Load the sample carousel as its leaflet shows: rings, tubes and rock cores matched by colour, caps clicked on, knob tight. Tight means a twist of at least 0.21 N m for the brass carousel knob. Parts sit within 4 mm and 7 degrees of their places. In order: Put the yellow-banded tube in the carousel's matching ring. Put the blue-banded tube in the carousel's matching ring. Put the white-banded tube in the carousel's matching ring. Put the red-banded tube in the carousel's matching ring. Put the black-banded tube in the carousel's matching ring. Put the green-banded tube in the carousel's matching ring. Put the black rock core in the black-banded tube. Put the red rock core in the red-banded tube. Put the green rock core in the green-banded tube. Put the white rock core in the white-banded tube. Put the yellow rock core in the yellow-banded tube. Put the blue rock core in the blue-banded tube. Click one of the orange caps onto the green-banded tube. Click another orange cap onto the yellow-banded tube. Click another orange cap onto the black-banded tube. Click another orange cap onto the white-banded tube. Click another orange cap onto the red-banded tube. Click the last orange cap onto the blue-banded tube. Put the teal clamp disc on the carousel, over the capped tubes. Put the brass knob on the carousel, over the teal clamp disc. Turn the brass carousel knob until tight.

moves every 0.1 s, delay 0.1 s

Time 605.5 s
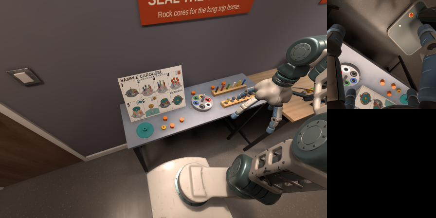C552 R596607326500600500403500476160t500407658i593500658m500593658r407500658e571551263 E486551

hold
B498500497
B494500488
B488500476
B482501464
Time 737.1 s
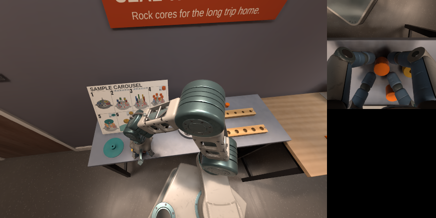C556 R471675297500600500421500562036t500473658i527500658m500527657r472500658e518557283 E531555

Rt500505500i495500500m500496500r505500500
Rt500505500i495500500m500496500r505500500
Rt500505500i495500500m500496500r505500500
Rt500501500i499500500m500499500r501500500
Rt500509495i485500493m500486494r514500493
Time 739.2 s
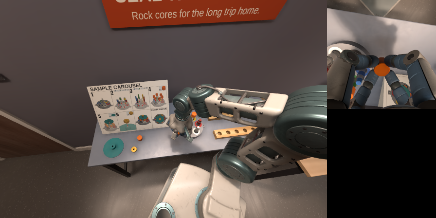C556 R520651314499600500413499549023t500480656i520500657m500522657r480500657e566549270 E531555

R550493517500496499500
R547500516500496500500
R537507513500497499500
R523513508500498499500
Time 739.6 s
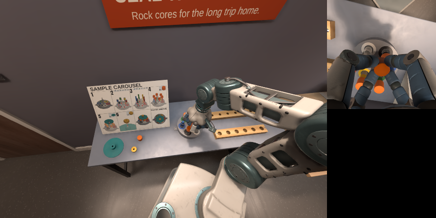C556 R542648321499600500410499543023t500480656i520500657m500522657r480500657e573549265 E531555

R510513504
R504507501
R501501500
hold
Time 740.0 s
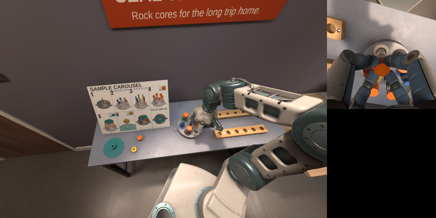C556 R548652323500600499409500541023t500480656i520500657m500522657r480500657e574549267 E531555

hold
hold
R500502500
R501504500t500521488i465501476m500465476
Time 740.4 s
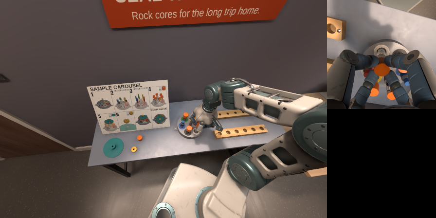C556 R548652323500600500409500541023t500480656i520500657m500522657r480500657e574549267 E531555

R501509500
R500513500
R500512500
R500509500
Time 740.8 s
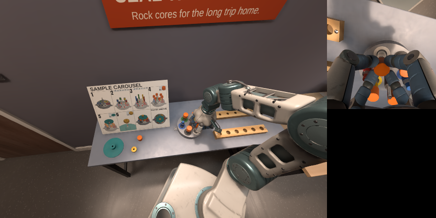C556 R548656323500600500409500541023t500480656i520500657m500522657r480500657e573549269 E531555

R500508500
R500509500
R500509500
R501511499
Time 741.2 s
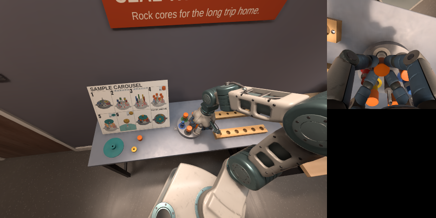C556 R548659324500600500409500541023t500480656i520500657m500522657r480500657e572550272 E531555

R501511499t500523487i466500477m500467478
R501510499
R501506499
R501502499
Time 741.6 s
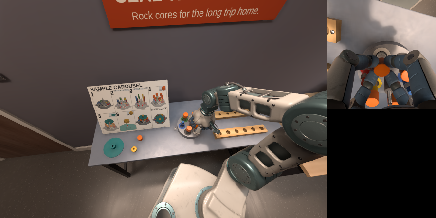C556 R548659324500600500409500541023t500480656i520500657m500522656r480500657e572550272 E531555

R501499499
R500496499
R500496500
hold
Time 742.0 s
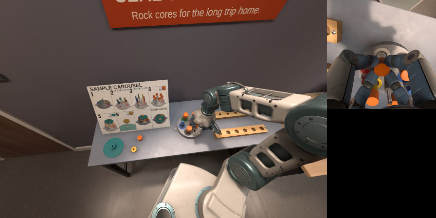C556 R548658323500600500409500541023t500480656i520500657m500522656r480500657e572549270 E531555

hold
hold
R500501500t500512494i482500490m500482491r519500490
R500502500t500501500i500500499m500501500r501500500
R500502500t500498500i502500500m500502500r498500500
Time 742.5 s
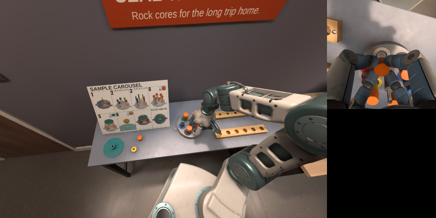C556 R548658323500600500409500541024t500480656i521500657m500522657r479500657e572549271 E531555

R500499500t500496500i503500500m500504500r496500500
R501490500
R503481502
R510475508500501500500t500499500i502500500m500499500r498500500
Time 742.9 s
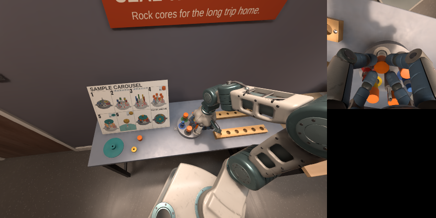C556 R549656323500600500409500541031t500476656i524500657m500526657r476500657e572549270 E531555

R519474516500502500500t500498500i503500500m500500501r498500500
R529479524500503500500t500498500r498500500
R537487530500504500500t500498501m500501500r498500500
R540496533500504500500m500501500
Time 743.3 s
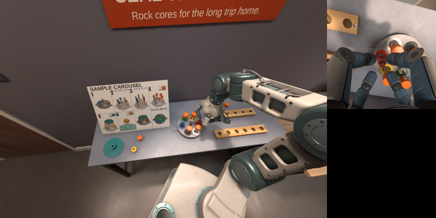C556 R558646331500600500410500544034t500474656i526500657m500526657r474500657e575549268 E531555

R540501533500504500500t500499501i501500500
R540504533500505499500
R540506533501505499500
R540509533501504499500
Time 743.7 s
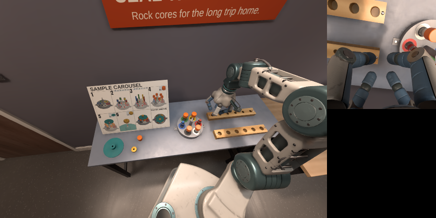C556 R575646345500600499413500550035t500473658i527500657m500527657r473500657e577551278 E531555

R540511533501504500500
R539513533501505500500
R538514533501505499500
R538515533501504499500
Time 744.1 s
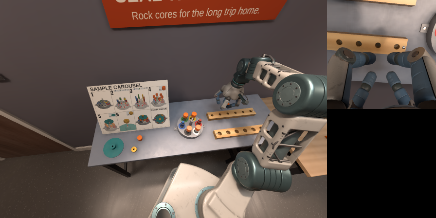C556 R592651359499600499417500556035t500473658i527500657m500527657r473500657e582557292 E531555

R537516532501504499500
R534517529501504500500
R530517526501503500500
R522516519501502499500
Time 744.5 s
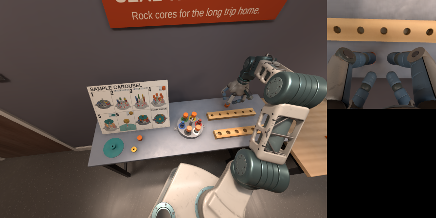C556 R608658371499600499420500560035t500473658i527500657m500527657r473500657e589566305 E531555

R513514513501502499500
R505508506
hold
hold
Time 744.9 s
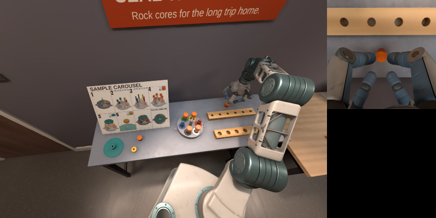C556 R613662376500600500421500562035t500473658i527500657m500527657r473500657e592573311 E531555

hold
R500510500t500498500i502500500m500503500r498500500
R501520500
R501525499m500502500
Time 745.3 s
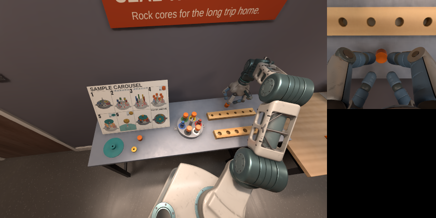C556 R613665376500600500421500562037t500472658i528500657m500528657r472500657e592573312 E531555

R500523499
R500518500
R500512500
R500506500
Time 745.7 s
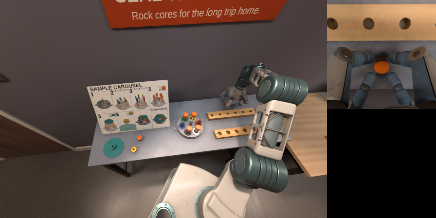C556 R613674376500600500421500562040t500471658i529500657m500529657r471500657e593577314 E531555

hold
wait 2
Rt500505500i496500500m500495500r504500500
hold
Rt500505500i496500500r504500500
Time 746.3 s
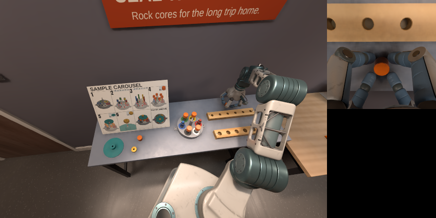C556 R613675376500600500421500562036t500473658i528500657m500528657r472500657e593577314 E531555

Rt500505500i496500500m500495500r505500500
Rt500505500i496500500m500495500
Rt500505500i496500500m500495500r505500500
Rt500500499i496500500m500500499r505500500
Rt500503499i499500500m500497499r501500500
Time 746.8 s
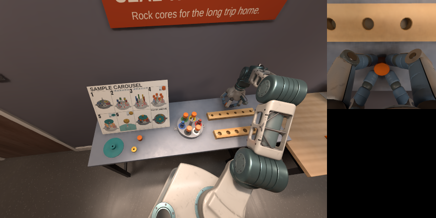C556 R613675376500600500421500562026t500478658i523500657m500523658r478500658e593577314 E531555

Rt500512494i487500493m500484492r514500493
Rt500521490i474500485m500471484r526500484
Rt500526485i465500477m500462476r535500476
Ri467500478m500463476r534500477
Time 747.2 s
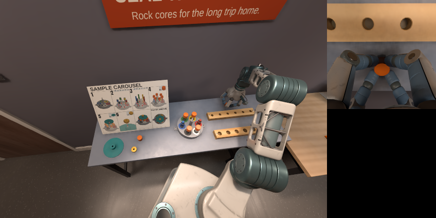C556 R613675376500600500421500562023t500480657i521500657m500522657r480500657e593577314 E531555

R498496498t500524486r533500478
R494488496i467500478
R484480489
R472477481
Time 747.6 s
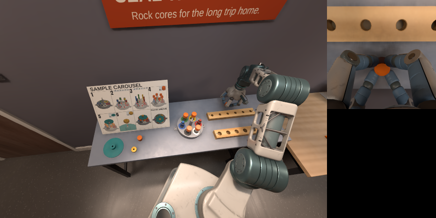C556 R611672374500600500421500562023t500480657i521500656m500522657r480500656e593575313 E531555

R463476474e484472472
R458477471
R457478470
R456479470
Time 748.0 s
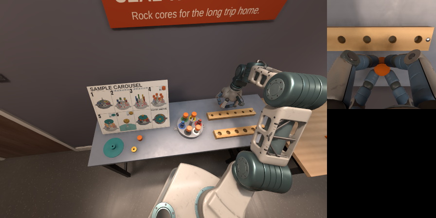C556 R595662364500600501422500562023t500480657i521500656m500522657r480500656e586564302 E531555

R455481469
R455482469
R455484469
R454485469
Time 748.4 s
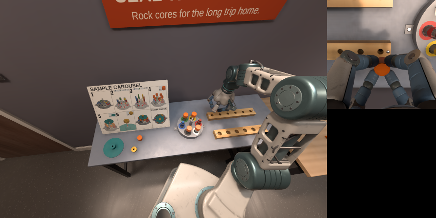C556 R576654351500600501422500562023t500480657i521500656m500522657r480500656e578555289 E531555

R455488469
R457493471
R465499476
R476506483
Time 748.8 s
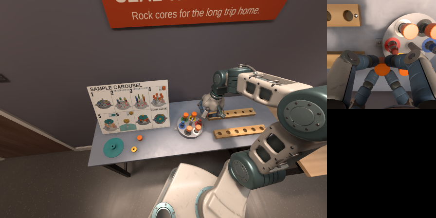C556 R558650339500600501422500562023t500480657i521500656m500522657r480500656e573551277 E531555

R487508491
R494505497
hold
hold
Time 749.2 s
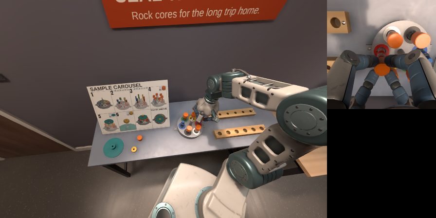C556 R553652335500600500421500562023t500480657i521500656m500522657r480500656e571550275 E531555

hold
R501502500
R502504501
R501509501
R500513500
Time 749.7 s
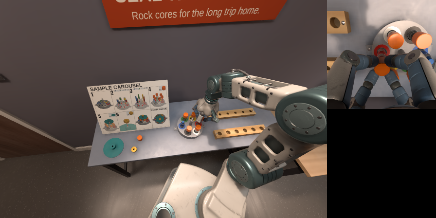C556 R554653335500600500422500562023t500480657i521500656m500522657r480500656e571550276 E531555

R500512500
R500509500
R501508500
R500508500
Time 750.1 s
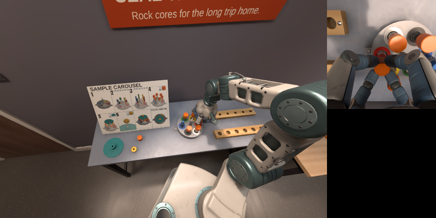C556 R554658335500600500421500562023t500480657i521500656m500522657r480500656e570551279 E531555

R500509499
R500512499
hold
hold
R501506500
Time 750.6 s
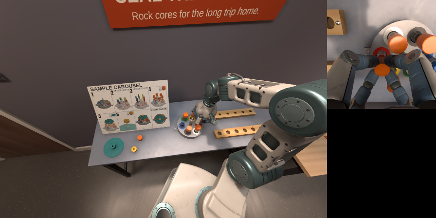C556 R553659336500600501422499562022t500480657i520500656m500522657r480500656e570551280 E531555

R501502499
R501499499
R500497499
R500496500
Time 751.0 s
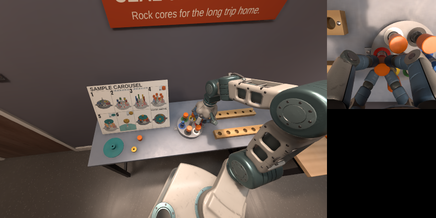C556 R554658335500600500421500562022t500480657i521500656m500522657r480500656e570551279 E531555

hold
hold
hold
R500501500t500513494i482500491m500480490r518500491
R500503500t500499500i501500500m500499500r501500500
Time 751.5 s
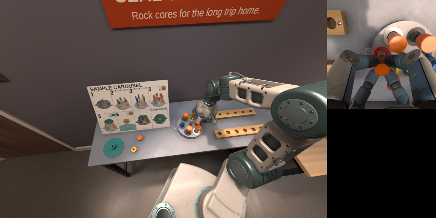C556 R554658335500600500421500562023t500480657i521500656m500522657r480500656e570551279 E531555

Rt500498500i502500500m500502500r498500500
R500499500t500496500i504500500m500504500r496500500
R499490500m500504499
R497480499
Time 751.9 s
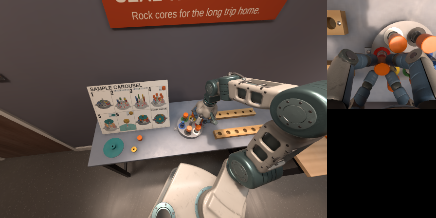C556 R554658335500600500421500562030t500477657i524500657m500525658r477500657e570551279 E531555

R486473496t500498500m500501500r498500500
R474471494t500498500i501500500r498500500
R462476492t500498500i502500500r498500500
R454483490r498500500
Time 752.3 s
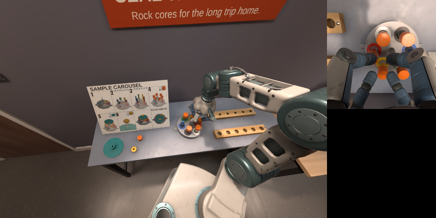C556 R546646334500600501422500562034t500474657i526500657m500527657r474500657e570550273 E531555

R450490488t500499500i501500501m500501500
R449494488i501500501
R448498488
R448501488
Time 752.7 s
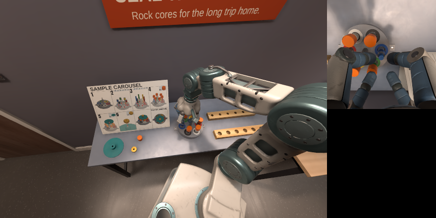C556 R525642329500600500422500562036t500473657i527500657m500527657r473500657e564549274 E531555

R449504488
R449505488
R449507489
R449509489
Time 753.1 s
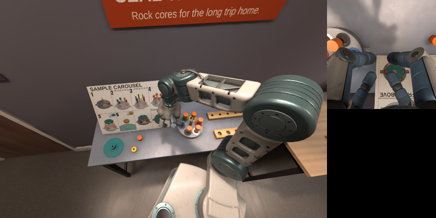C556 R503644324500600500422500562036t500473657i528500658m500528657r473500657e553550279 E531555

R450511488
R450513488
R451516489
R453518489
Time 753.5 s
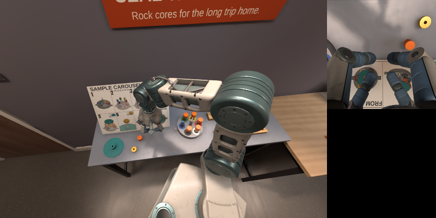C556 R481649319501600500422501562036t500473657i528500658m500528657r473500657e538552284 E531555

R459522490
R466524492
R477522495
R488518498e488509505
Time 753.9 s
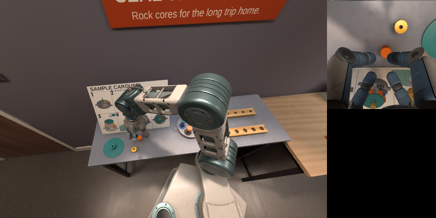C556 R465659315501600500422501562036t500473657i528500658m500528657r473500657e521556287 E531555

R497510499
hold
R500500500
hold
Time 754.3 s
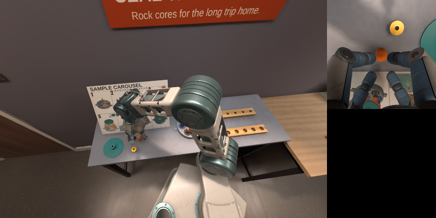C556 R463662315500600500422500562036t500473657i528500658m500528657r473500657e518558288 E531555

R500502500t500498500i502500500m500502500r498500500
R501510498
R502519497
R502523499
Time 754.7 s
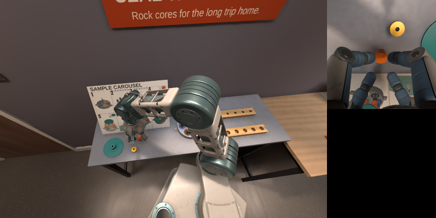C556 R463665314500600500421500562039t500471657i529500658m500529657r471500657e517559289 E531555

R501523500
R500518500
R500512500
R501506500
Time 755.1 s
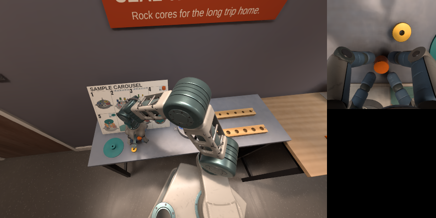C556 R463674314500600500422500562040t500471657i529500658m500530657r471500657e513562290 E531555

hold
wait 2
Rt500504500i494500500m500495500r504500500
hold
Rt500504500m500495500
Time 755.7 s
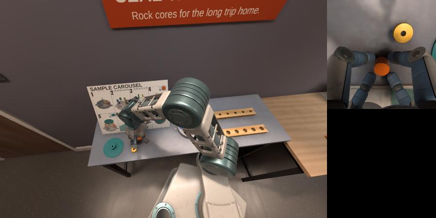C556 R463675314500600500421500562038t500472657i529500658m500529657r472500657e513562291 E531555

Rt500505500i494500500m500495500r504500500
Ri494500500m500495500r504500500
Rt500505500i494500500m500495500r504500500
Rt500501500i498500499m500499499r501500500
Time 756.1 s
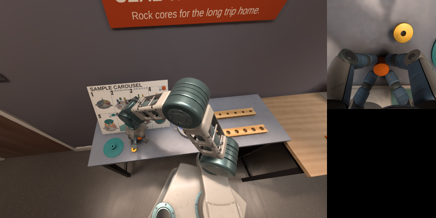C556 R463675314500600500421500562027t500477657i522500658m500523658r476500657e513562291 E531555

Rt500509496i485500492m500486493r514500494
Rt500518490i472500483m500472484r527500485
Rt500524486i464500476m500464477r535500477
R502495500m500466477
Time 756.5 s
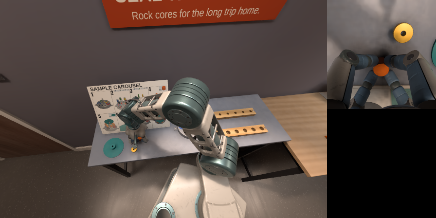C556 R463675314500600500421500562023t500479657i520500657m500521657r478500657e513562291 E531555

R505487501t500520489i469500480m500469481r531500481
R514479504t500515492i475500485m500475486r524500486
R528475508
R540475511t500516491i473500484m500474485r525500485
